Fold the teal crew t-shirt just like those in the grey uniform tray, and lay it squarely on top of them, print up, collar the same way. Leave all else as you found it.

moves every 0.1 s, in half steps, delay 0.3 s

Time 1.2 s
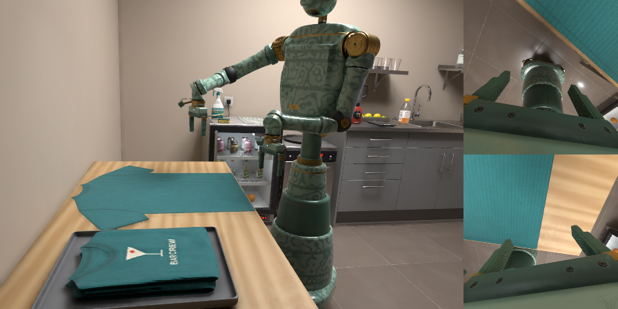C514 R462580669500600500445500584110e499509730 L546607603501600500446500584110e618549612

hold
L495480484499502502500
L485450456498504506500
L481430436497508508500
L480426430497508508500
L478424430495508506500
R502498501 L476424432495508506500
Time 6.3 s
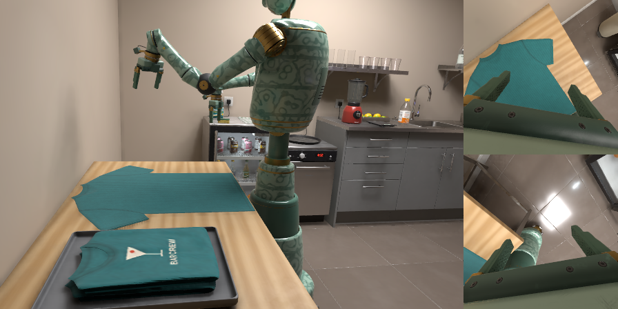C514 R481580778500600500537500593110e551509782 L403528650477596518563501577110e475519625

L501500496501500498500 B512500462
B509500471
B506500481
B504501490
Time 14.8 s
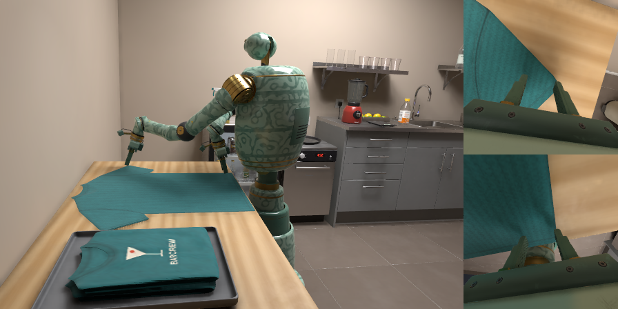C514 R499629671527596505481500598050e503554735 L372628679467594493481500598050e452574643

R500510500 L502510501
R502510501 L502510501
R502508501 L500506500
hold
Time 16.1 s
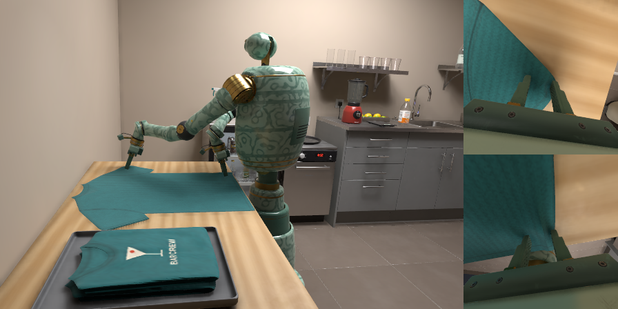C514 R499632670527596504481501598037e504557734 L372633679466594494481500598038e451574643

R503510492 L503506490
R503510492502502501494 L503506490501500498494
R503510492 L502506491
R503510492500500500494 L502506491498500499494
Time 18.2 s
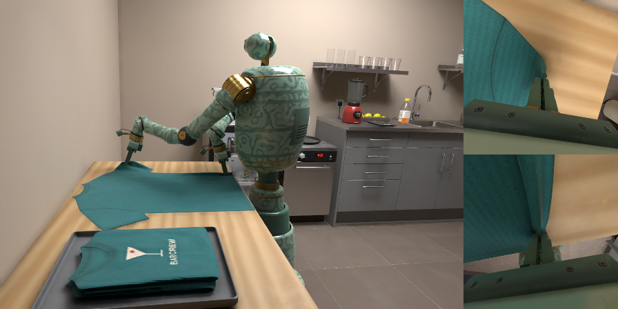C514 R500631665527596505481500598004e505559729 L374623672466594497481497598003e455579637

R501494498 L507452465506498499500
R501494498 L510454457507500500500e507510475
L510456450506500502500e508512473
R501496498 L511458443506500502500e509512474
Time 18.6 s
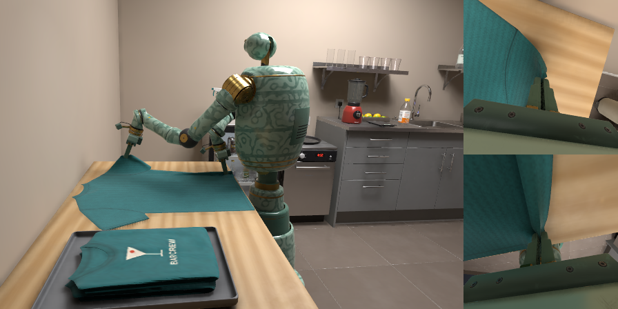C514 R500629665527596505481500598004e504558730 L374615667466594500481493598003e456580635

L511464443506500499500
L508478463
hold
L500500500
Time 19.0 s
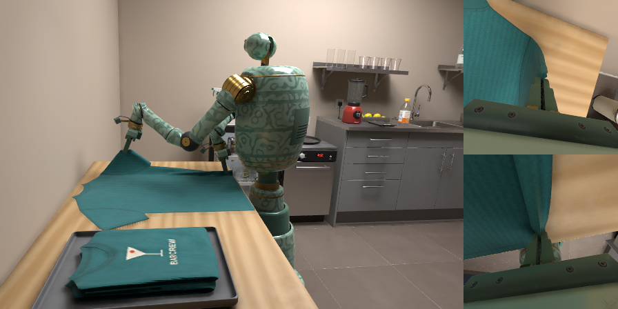C514 R500629665527596505481500598004e504558730 L376606656464593504482488598003e458583630

hold
hold
L501498498502500501500 B496504500
B489511500
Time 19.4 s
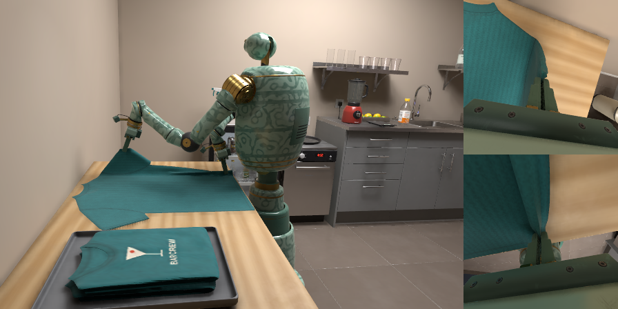C514 R500629665527596505481500598004e504558730 L377604653465594505481488598003e458583629

L502500497 B482519500
R502498494501500498500 B477524500
B476525500
B479522500
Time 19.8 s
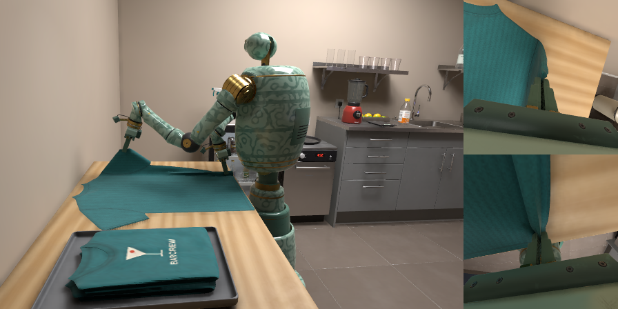C514 R501629662527596505481500598004e504558727 L378604650465594505481488597003e459584626

L500498503 B484517500
B492509500
hold
hold
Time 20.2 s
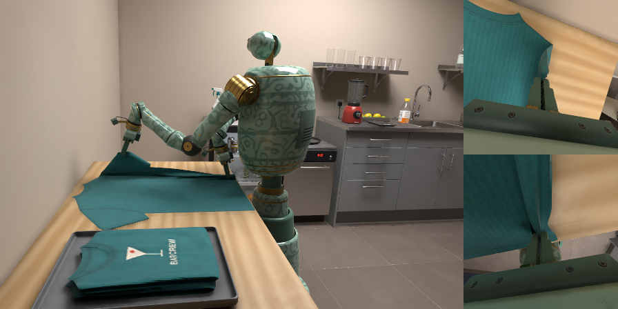C514 R503628648528596506481500598004e507557713 L380604636465593506481487597003e461584613

hold
hold
hold
hold
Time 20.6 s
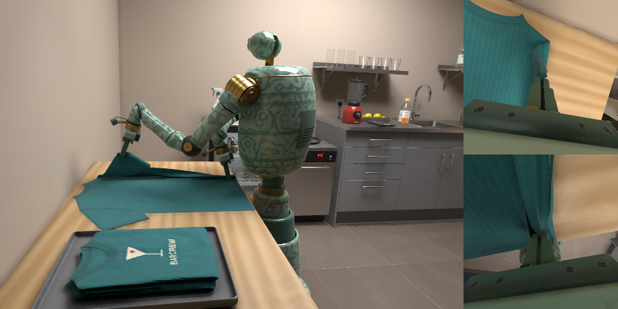C514 R503629646528596505481500598004e507558710 L380604635465594505481488597003e462584610

hold
hold
hold
hold
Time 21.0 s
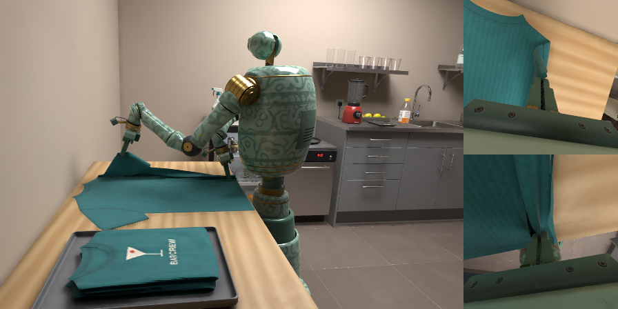C514 R503629646528596505481500598004e507558711 L380604634465593505481487597003e462584610

hold
hold
hold
hold
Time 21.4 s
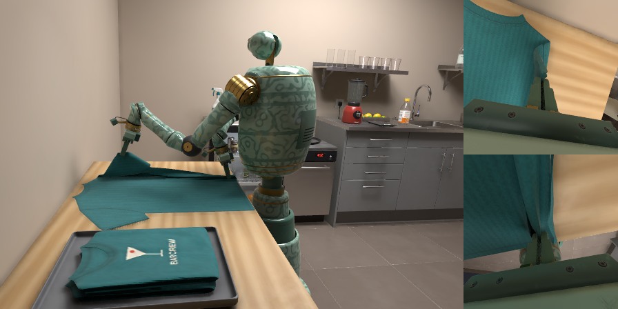C514 R503629646528596505481500598004e507558711 L380604634465593505481487597003e462584610

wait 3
L508490473506500502500
R501498498 L514484445512500504500
L517490428515500504500
R501496498 L516502422515500504500
L515516421513500502500
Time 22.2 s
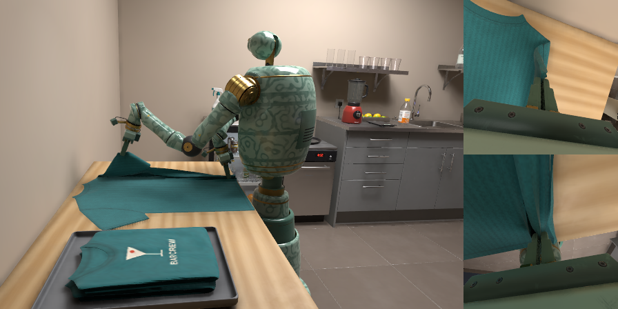C514 R503629646528596505481500598004e507558711 L381604633464593507482486597003e462584609

R500498500 L514526422513500502500
L514538425513500502500
R501500498 L514548428513500502500
R501500498 L512556434512500501500
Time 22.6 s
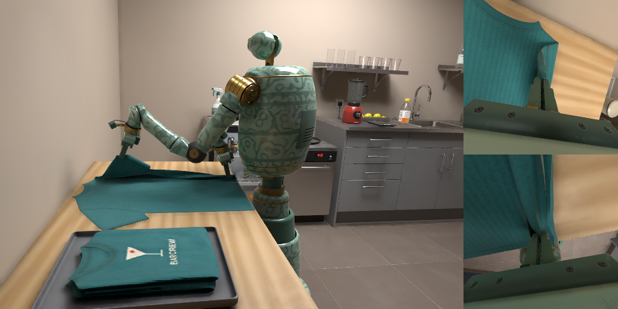C514 R503628646528596505481500598004e507557710 L384604617462591517482475595003e468588599

L512558441512500501500
L509558452512500504500
R501500498 L507556460512498504500
L506548472513498502500
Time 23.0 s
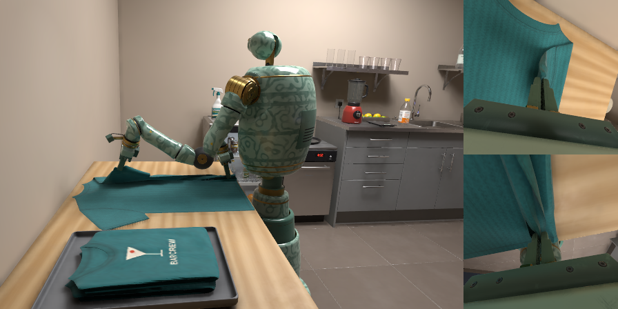C514 R503628646528596505481500598004e507557710 L387613602461588525483466592003e476591589

L504538481513500502500
R500502500 L504526488513500502500
R501502498 L502516494510500503500
L502508497508500503500
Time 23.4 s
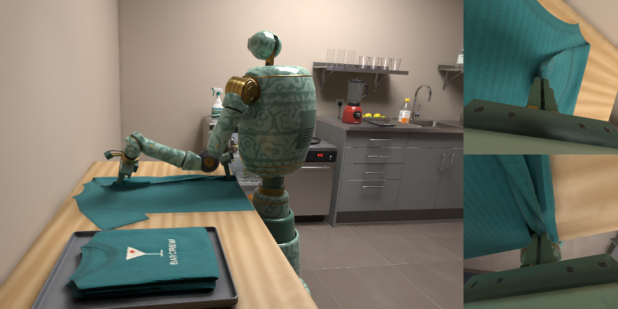C514 R503628645528596505481500598004e507557710 L388625594459585533483457589003e481593585

hold
hold
L500498500
hold
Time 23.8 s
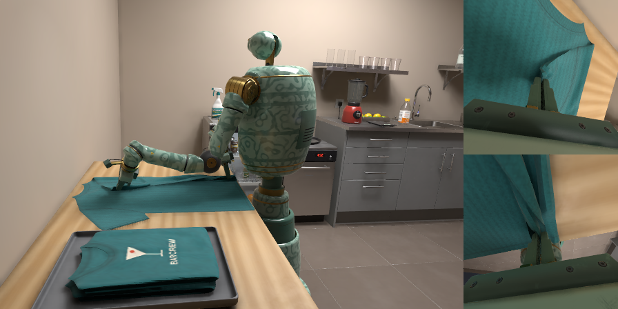C514 R503629645528596505481500598004e507558710 L389629592457581539484450585003e483593584

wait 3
R501500498500500500510 L501496498500500500511
R502500494500500500518e505512496 L502496494501500498521
R503500490e506512492 L503494490
R503498490500500500506e504508491 L504492485500500500506
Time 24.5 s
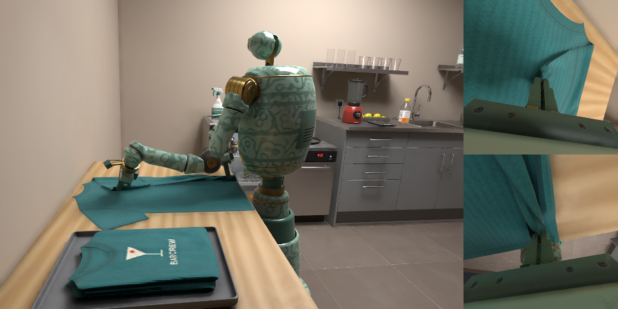C514 R503629645528596505481500598004e507558710 L389629592457581540484450585003e483593584

R503498490e503506490 L504492478
R504500488e504512491 L505494474
R501500488e507514490 L507496468
R500498490e507514490 L507496465
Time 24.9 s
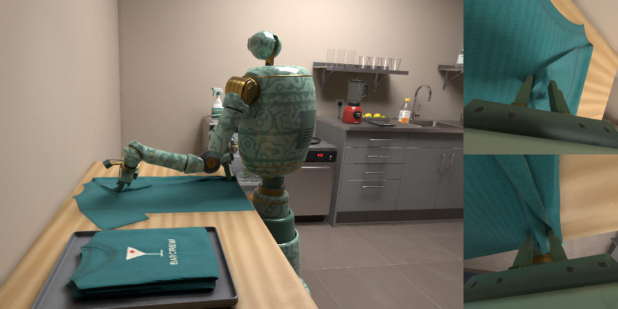C514 R504628644528596505481500598028e508559708 L389628590458581540484450585030e483593582

R503498492 L507494460
R503500492 L509490459500500500506
R502500494 L509480454
R502500494 L509468454500500500508
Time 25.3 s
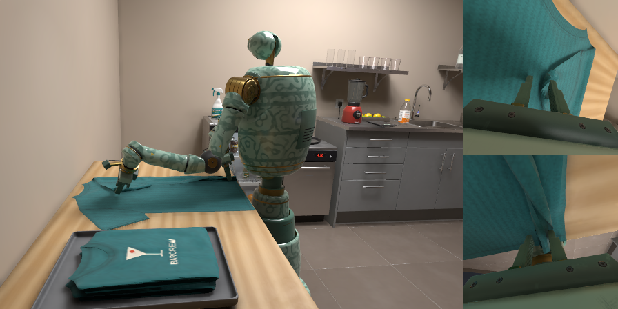C514 R504628641528596505481500598028e509562706 L390627584458581540484450585030e483592579

L508454453e495486474
R502500497 L509448454500500500506
L507446460
L507452468
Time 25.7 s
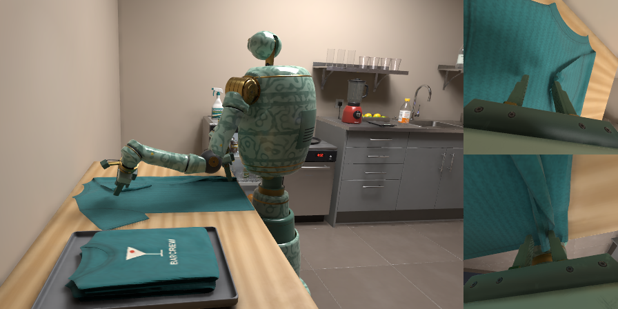C514 R504629640528596505481500598028e509562705 L392623574457581540484450585044e484590574

R500498500 L504470481
hold
hold
hold
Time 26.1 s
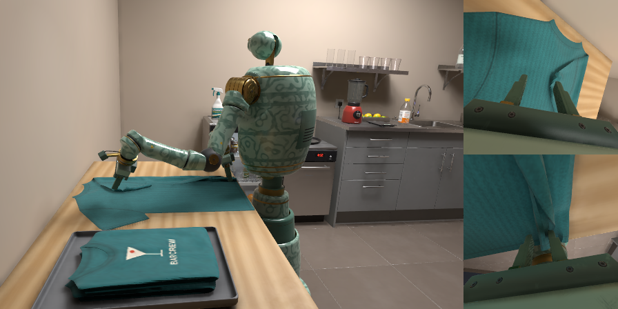C514 R505629640528596505481500598028e509562705 L394613566457581540484450585050e483587567

R500504503
R500508503
R500510503
R502508501
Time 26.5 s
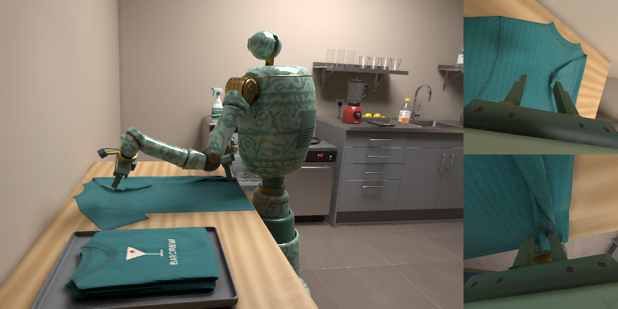C514 R505628640528596505481500598028e509562705 L394612565457581540484450585050e483586566

hold
R500502500
hold
hold
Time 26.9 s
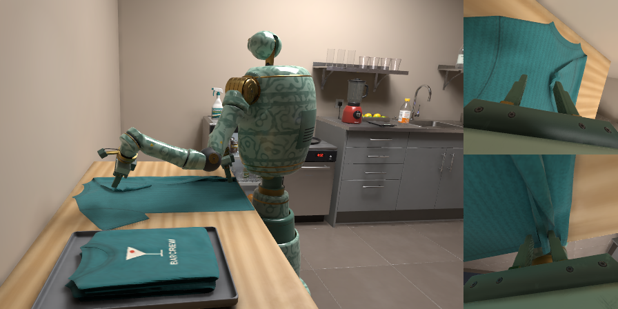C514 R505630640528596505481500598028e510563705 L394612565457581540484450585050e483586566

hold
B497504500
B490510500
B484516500
L502500494 B480520500
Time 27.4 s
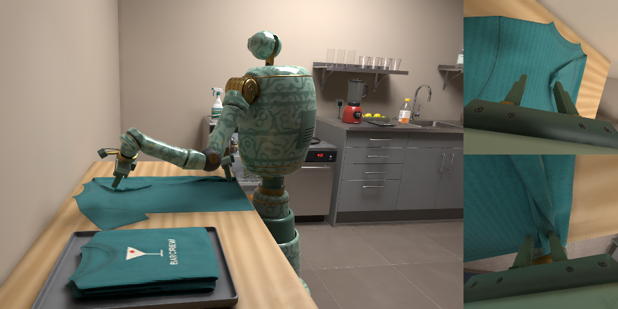C514 R504631640528596505481500598028e510563705 L394612565457581540484450585050e483586566

B479522500
B481519500
B487514500
hold
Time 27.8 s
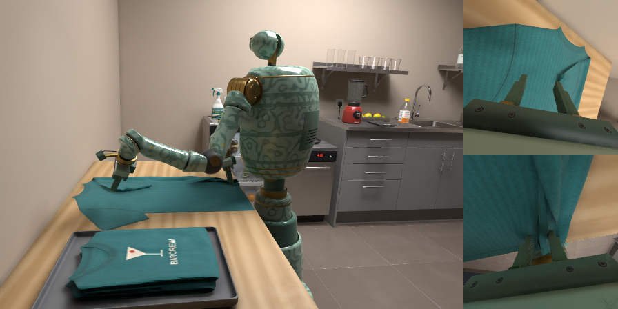C514 R506630630528596505481500598028e512563697 L396612555457581540484450585050e484586559

hold
R499500504
hold
hold
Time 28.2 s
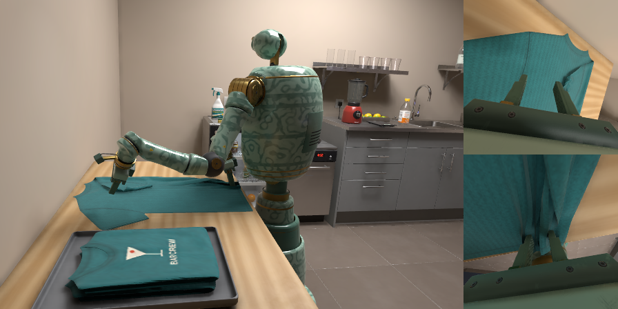C514 R507630624528596506481500598028e513563689 L397612549457581540484450585050e486586550

hold
hold
B501499500
B505495500
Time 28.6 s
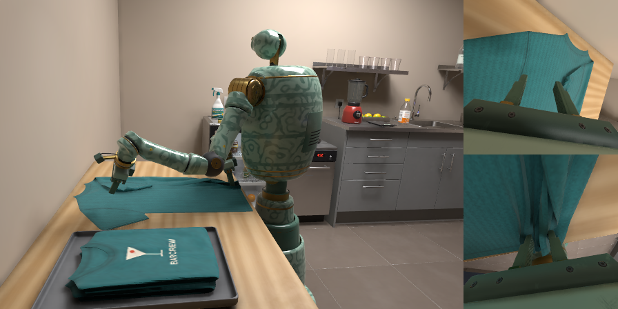C514 R507631624528596505481500598028e513563689 L397612549457581540484450585050e486586551

B511487500
B518479500
B522475500
B522477500
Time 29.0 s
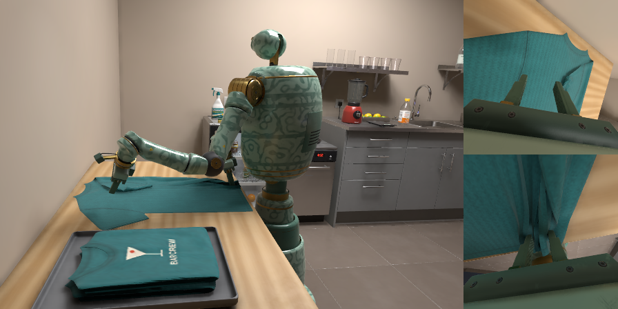C514 R507630626528596506481500598028e513563690 L396612550457581540484450585050e486586552

B516483500
B508491500
hold
hold
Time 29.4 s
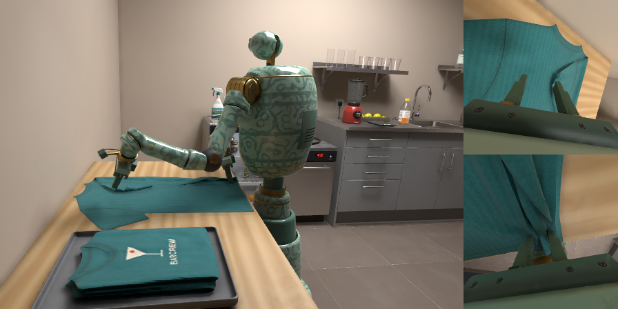C514 R505631639528596505481500598028e511563702 L394611564457581540484450585050e484586564

hold
hold
hold
hold
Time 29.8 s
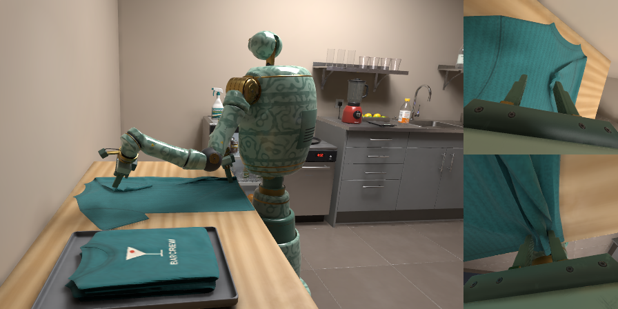C514 R505630640528596505481500598028e511563705 L394612565457581540484450585050e483586567

R500494500 L499502522489500494497
R500488503 L495506546477502490500
R497482508501500498500 L494506558472502487495
R494480511501500496500 L494506558474502488493
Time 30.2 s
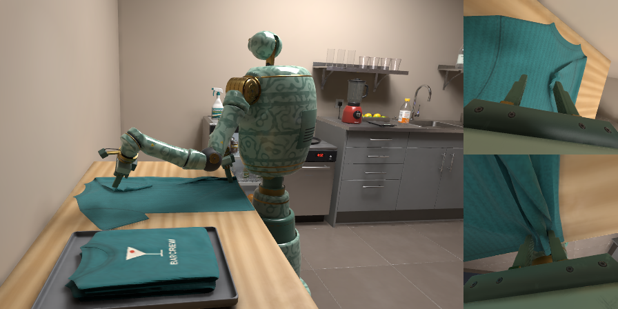C514 R505630640528596505481500598028e511563705 L394612565458582539484450585050e483586567

R493480512499500494503 L495506556474502488500
R491482516502500494500 L495508556474502488497e470498523
R492484514502500494500 L495506556472502487500e465496529
R494488508501500496500 L495506556472502487497
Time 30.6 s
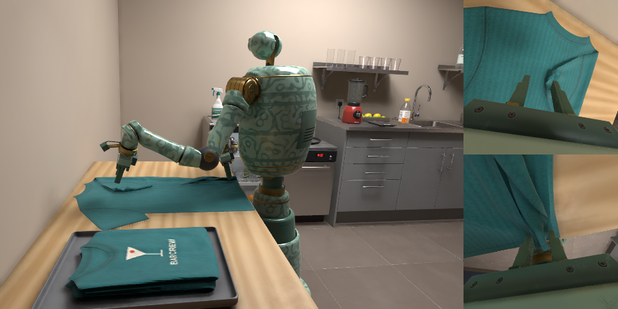C514 R504627642530595506481500598028e509561706 L393613577466591523481469593040e481586569

R498492506 L495506556474502488500
R500498503501500498500 L496508552477502487500
L497504533486502492500
R501500498 L499500514494502498500
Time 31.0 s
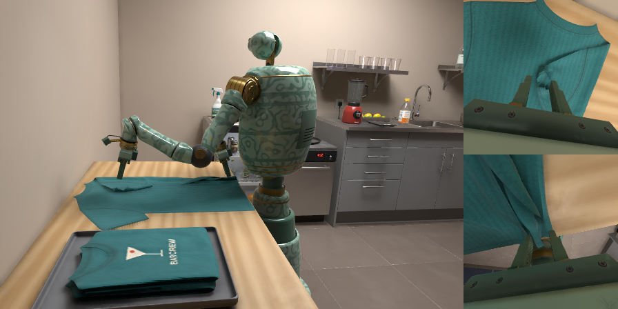C514 R502624644533594506481500598031e508559708 L392615589475597505481490598034e474585574

hold
hold
hold
B498502500
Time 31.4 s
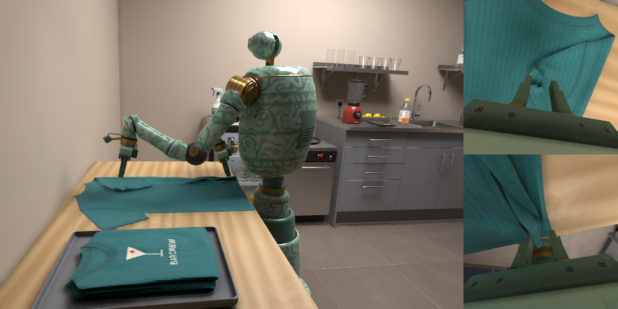C514 R502624644534594507481500598031e508559708 L391616595479598496482500598034e469584579

B495505500
B491509500
B488513500
B484517500
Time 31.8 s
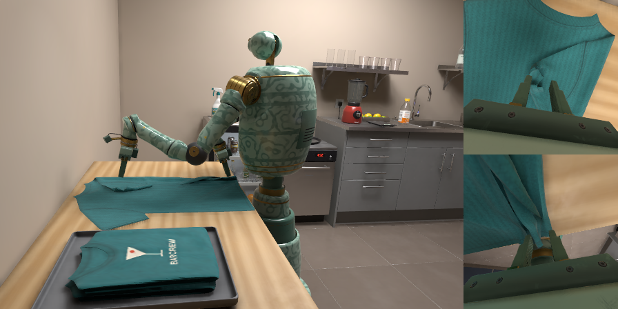C514 R503624644534594507481500598031e508559707 L391616594479598496482500598034e469584579

B481520499
B477523499
B475526499
B473528500
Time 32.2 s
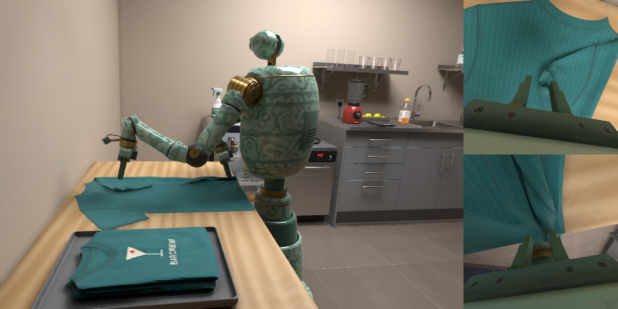C514 R504624636534594507481500598031e509559701 L392616586479598496482500598034e470584572

B471530500
B469531500
B468533499
L501498498 B468533499
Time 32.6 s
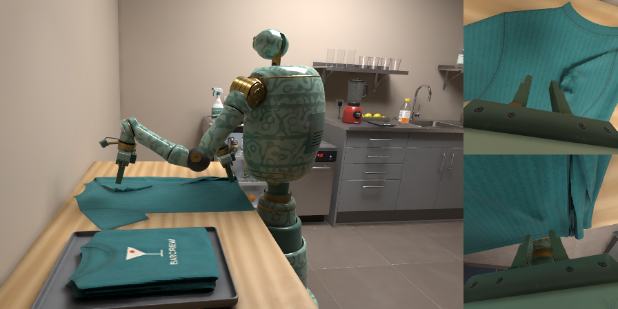C514 R507624621534594507481500598031e512559686 L395616571479598496482500598034e473584558

B468534499
B468533500
B468533500
B469531499
